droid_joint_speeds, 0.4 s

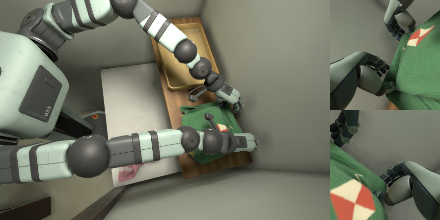R joints 110 -10 22 34 15 -11 -15, 794 -33 429, 42 7 -90, 89 14 43, 30, tips 13 19 103, 18 61 105, 3 61 105, -11 60 102. L joints 115 18 51 65 18 3 -49, 745 86 428, 41 -14 -90, -85 31 -43, 30, tips 13 -19 103, 18 -61 105, 4 -61 105, -10 -61 102. Torso joints 843. Base. Camera 482 -149 965, 5 33 -94, 99 14 10

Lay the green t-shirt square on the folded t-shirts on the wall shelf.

[-0.04, -0.02, -0.01, -0.09, 0.00, -0.05, -0.01, 0.54, 0.000, -0.003, 0.001, -0.001, -0.003, 0.000, 0.000, 0.000, 0.000, 0.000, 0.000, 0.000, -0.01, -0.01, 0.00, -0.03, 0.00, -0.01, 0.00, 0.79, 0.005, -0.054, -0.006, -0.002, 0.022, -0.005, 0.000, 0.010, -0.002, 0.000, 0.014, 0.001, 0.000, 0.000, 0.000, 0.000]
